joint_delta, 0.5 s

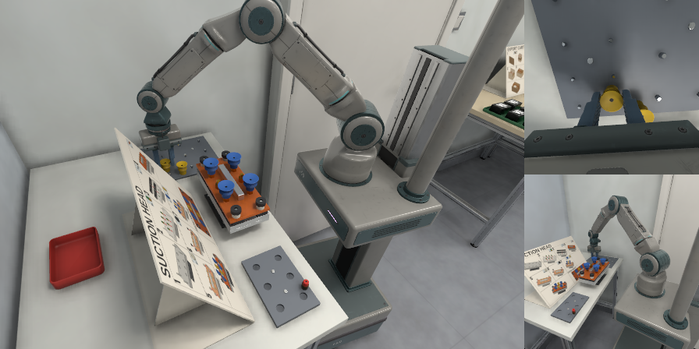R joints 23 44 2 90 -2 46 61, 589 -209 37, 0 0 -100, -99 -16 0, 32. Torso joints 526. Base. Camera 586 590 621, -30 -72 -63, -94 33 7

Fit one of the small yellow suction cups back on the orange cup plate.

R498470499499502529499468 B500500500
